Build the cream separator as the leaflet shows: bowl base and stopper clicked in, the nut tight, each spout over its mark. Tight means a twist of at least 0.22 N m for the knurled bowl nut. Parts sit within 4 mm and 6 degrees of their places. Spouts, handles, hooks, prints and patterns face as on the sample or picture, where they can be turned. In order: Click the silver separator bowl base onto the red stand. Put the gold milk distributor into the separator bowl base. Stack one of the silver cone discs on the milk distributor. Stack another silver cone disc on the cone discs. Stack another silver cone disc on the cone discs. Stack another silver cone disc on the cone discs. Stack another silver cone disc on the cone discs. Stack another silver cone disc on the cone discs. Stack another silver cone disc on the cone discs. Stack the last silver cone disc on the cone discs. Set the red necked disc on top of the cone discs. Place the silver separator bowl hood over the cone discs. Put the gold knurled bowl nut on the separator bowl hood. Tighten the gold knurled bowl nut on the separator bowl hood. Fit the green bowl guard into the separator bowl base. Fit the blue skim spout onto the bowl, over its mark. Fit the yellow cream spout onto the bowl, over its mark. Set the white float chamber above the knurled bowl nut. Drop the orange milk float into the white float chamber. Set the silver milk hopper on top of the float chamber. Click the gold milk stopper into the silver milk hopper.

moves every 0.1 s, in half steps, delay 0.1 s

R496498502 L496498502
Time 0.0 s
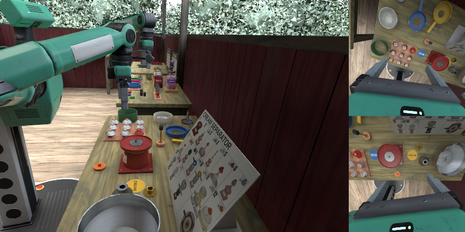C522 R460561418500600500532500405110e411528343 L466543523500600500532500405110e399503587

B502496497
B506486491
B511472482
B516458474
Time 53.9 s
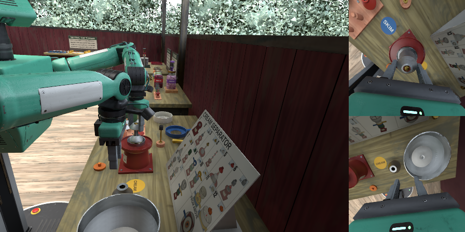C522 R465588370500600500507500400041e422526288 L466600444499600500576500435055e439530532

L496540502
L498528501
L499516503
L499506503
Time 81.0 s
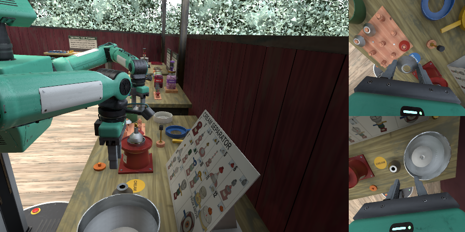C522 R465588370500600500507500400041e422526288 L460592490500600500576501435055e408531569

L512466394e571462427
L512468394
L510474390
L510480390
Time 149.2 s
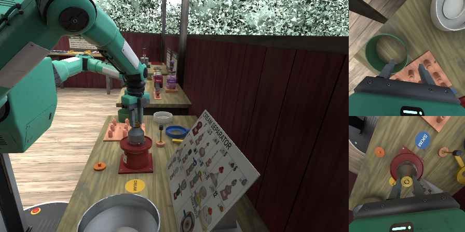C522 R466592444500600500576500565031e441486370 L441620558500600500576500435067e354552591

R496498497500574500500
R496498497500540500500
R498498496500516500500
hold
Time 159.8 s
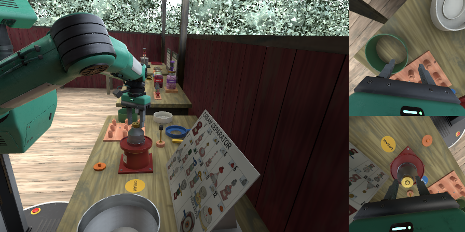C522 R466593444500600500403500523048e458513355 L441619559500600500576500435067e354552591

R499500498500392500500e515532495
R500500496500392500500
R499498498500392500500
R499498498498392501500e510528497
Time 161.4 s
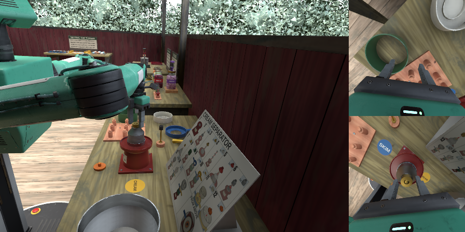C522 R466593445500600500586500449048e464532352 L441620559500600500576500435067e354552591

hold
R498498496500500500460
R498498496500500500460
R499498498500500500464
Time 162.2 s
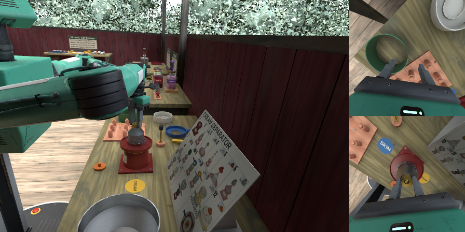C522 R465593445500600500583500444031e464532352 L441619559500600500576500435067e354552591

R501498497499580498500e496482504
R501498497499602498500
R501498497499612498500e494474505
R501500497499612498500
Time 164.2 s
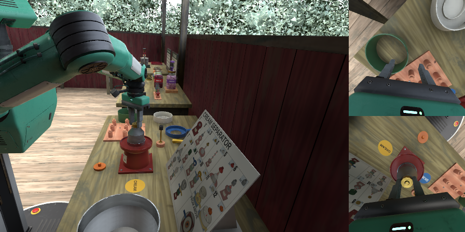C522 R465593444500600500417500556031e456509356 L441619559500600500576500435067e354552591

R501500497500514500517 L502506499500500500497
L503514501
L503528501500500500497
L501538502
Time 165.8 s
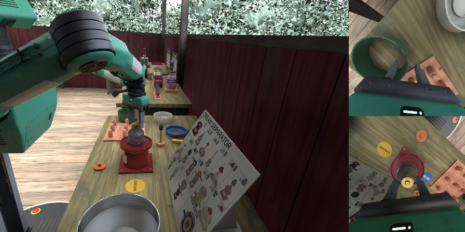C522 R466593444500600500420500561048e456508356 L442630559500600500576500435043e357553591

L497498499500500500460
L499498498500500500478
hold
hold
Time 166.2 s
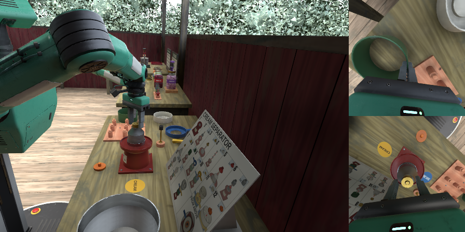C522 R466593444500600500420500561048e456508356 L442630559500600500576500435003e357553591

hold
R497486499 L498484496500500500506
R498476496 L499466494
R495468485 L505438478
R489470465 L511418459
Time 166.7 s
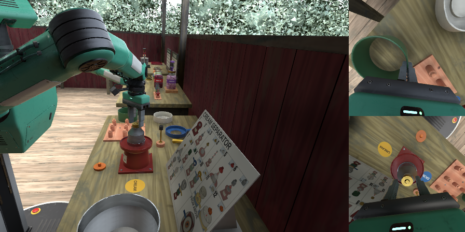C522 R466589444500600500420500561048e455507355 L442625558500600499576499435003e356553591

R482472437 L517412436e542472495
R478478415 L520420423e554462491
R474484399e467492407 L524428412e565460488
R473488395 L525434407e574462483
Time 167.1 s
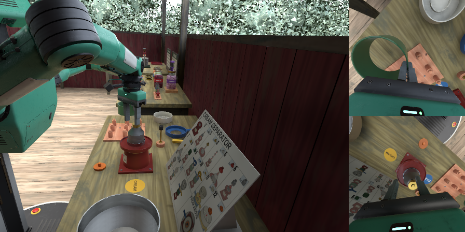C522 R462585428500600500420500561048e449505339 L446608543500600500576500435003e366546589

R471488396 L525440403e582456477
R471494396 L525446403
R473494395 L526448400
R472496393 L526450400
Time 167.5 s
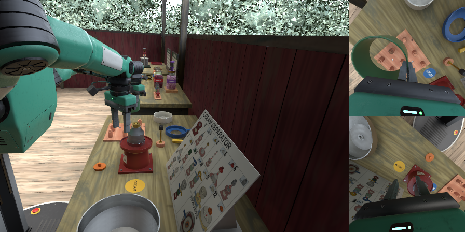C522 R456583407500600500420500561048e440507317 L452597523500600500576500435003e382537584

R472496393e438530401 L528452399502500499500
R472498393e431536402 L527454397e587452446
R473500400e431544409 L527458397e584452440
R474502406e432550417 L529460396e583458434
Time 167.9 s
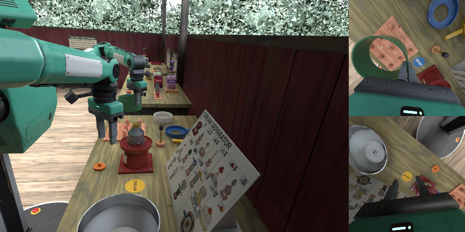C522 R451583388500600501420500561048e426515296 L457589504500600500576500435003e400528574

R479504426e445544438 L528462395e581462429
R485504447e462534459 L528464395e578464423
R490506471e480520478 L529466396e575468421
R495504485 L529468396e570470416
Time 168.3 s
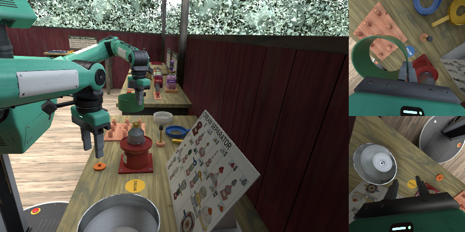C522 R448584373500600500420500560048e416522286 L464582482500600500576500435003e416520558

R497502495 L528472395e564474413
R497500499 L528474395e558478411
L528476395e556482405
L528478395e552486403
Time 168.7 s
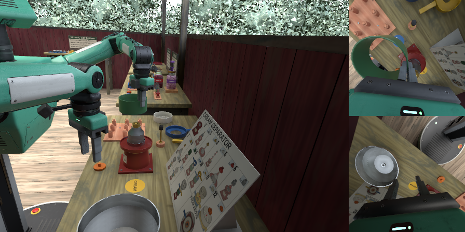C522 R448585372500600500420500561048e416523285 L471576457500600500576500435003e428515540

L527486397e548492403
L525492403e541498406
L519502426e531504427
L514508451e521508452
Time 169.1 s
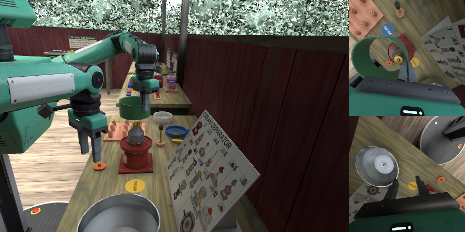C522 R448585372500600500420500561048e416523285 L476574439500600500576500435003e437514521

L506510477
L501508493
L498504501
hold
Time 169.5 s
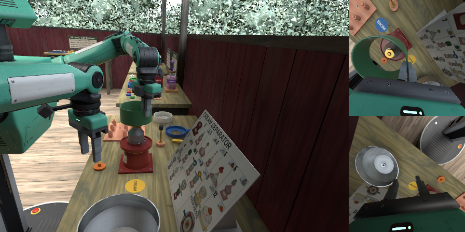C522 R448585372500600500420500561048e416523285 L478577434500600500576500435003e438515518

hold
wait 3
R497498504 L496496504
R496498506
hold
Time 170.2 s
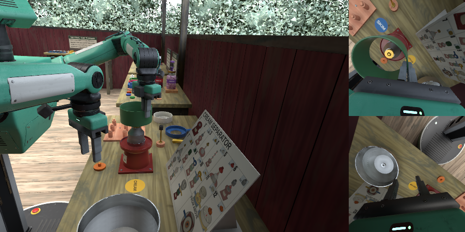C522 R448585372500600500420500561048e416523286 L477577434500600500576500435003e438515518

L497498504
hold
hold
L496504502
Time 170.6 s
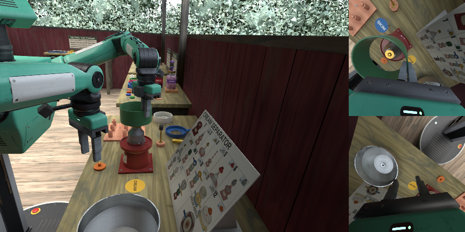C522 R447585373500600500420500561048e416523286 L477577434500600500576500435003e438515518

L496516502
L498536501
R498498501 L499552503
L496564502e513530498
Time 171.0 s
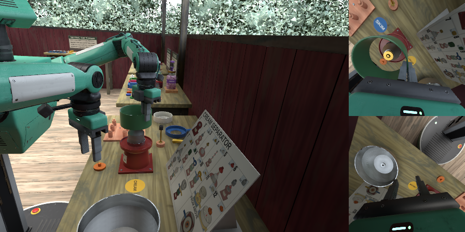C522 R447585373500600500420500561048e416523286 L478584434500600500576500435003e440519519

L496566502e513530498
L496558502e512528496
L496548502e510526497
L496534502e507518496
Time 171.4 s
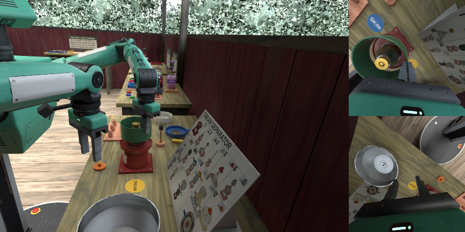C522 R448585373500600500420500561048e416523286 L477598434500600500576500435003e442524518

L496522502
L498516501
L496516502
L497512504
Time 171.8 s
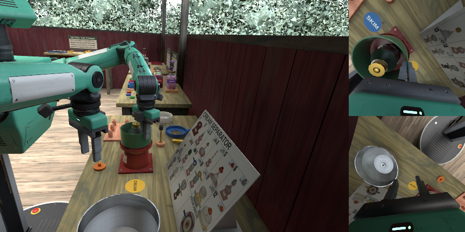C522 R447585373500600500420500561048e416523286 L477602434500600500576500435003e443526518

L497510504
L498504501
hold
L498496501
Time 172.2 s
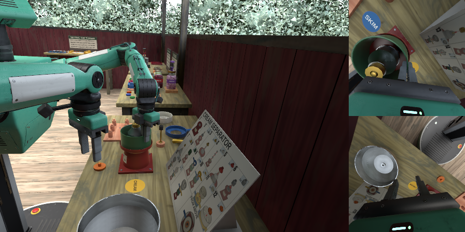C522 R448585373500600500420500561048e416523286 L477604434500600500576500435003e443527518

hold
L497498504500500500521
hold
L498498501
hold
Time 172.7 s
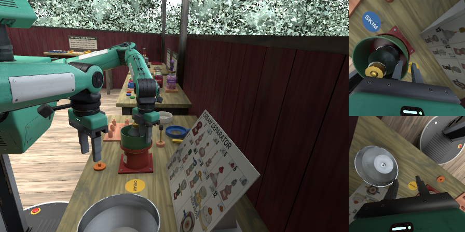C522 R447585373500600500420500561048e416523286 L477604434500600500576500435024e443527518

hold
hold
L496486502
L496470502
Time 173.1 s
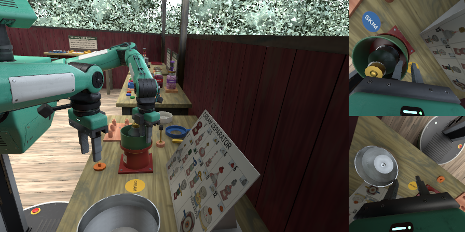C522 R448585373500600500420500561048e416523286 L477603434500600500576500435024e443527518

L499458503
L502456508
L511460530500502500500
L520468555500508500500e485490537
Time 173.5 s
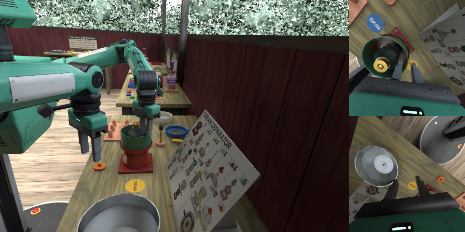C522 R447585372500600500420500561048e416523286 L479594438500600500575500434024e441524520

L531484581500516500500e481500552
L538496595500524500500e481514561
L542510602500530500500e482526563
L541518600500534500500e482530558
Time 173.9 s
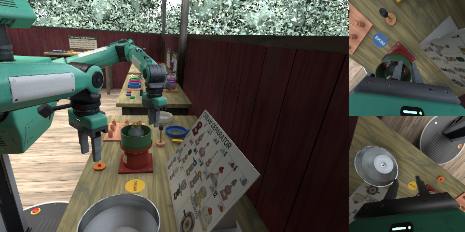C522 R448585373500600500420500561048e416522286 L487594457500600500562500421024e437526533

L540526599500536500500e482532554
L539532597500536500500
L538538595500536500500
L535546594502538499500
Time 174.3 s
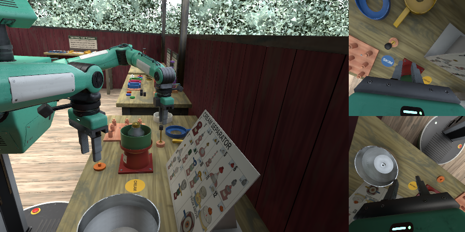C522 R447585373500600500420500561048e416523285 L496601477500600500539500408024e433533543

L536550591502538499500
L535554588500536500500e492534524
L534558586500536500500
L532562582500536500500
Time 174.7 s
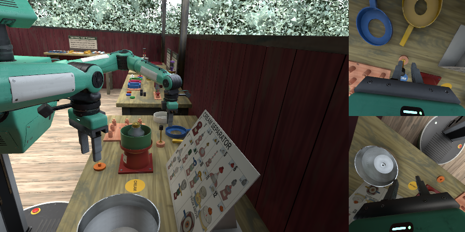C522 R447585373500600500420500561048e416523285 L503613495500600500514500401024e430540550

L530566574500530500500
L528564571501522497500
L520552555501514497500
L513538536
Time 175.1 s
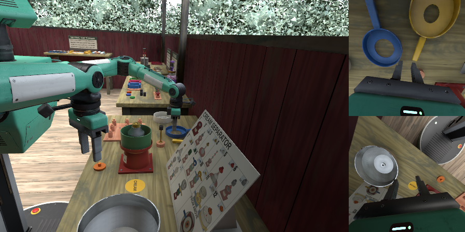C522 R448585373500600500420500561048e416523285 L508625507500600500500500400024e429549553

L507524519500502500500
L503514510
hold
hold
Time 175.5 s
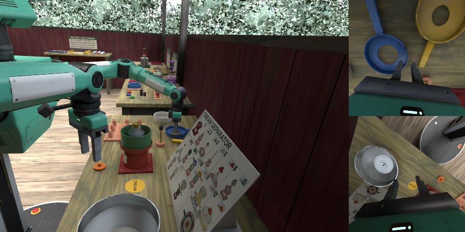C522 R447585373500600500420500561048e416523285 L510629510500600500499500400024e430552553

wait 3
L499498498
hold
L499498498
hold
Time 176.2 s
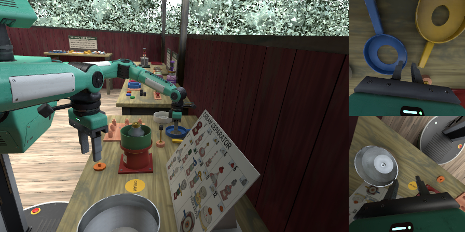C522 R447585373500600500420500561048e416523286 L510629509500600500499500400024e430552553

hold
L501508502e504500494
L502518504
L501528502
L498530501
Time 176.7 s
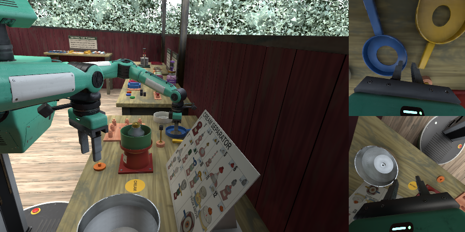C522 R447585373500600500420500561048e416522286 L510631510500600500499500400024e430553552

L498524501
L498514501
L498506501
hold
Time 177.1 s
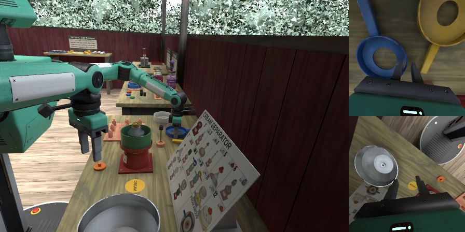C522 R447585373500600500420500561048e416523285 L510636510500600500499500400024e431555551

hold
L498498501500500500476
hold
hold
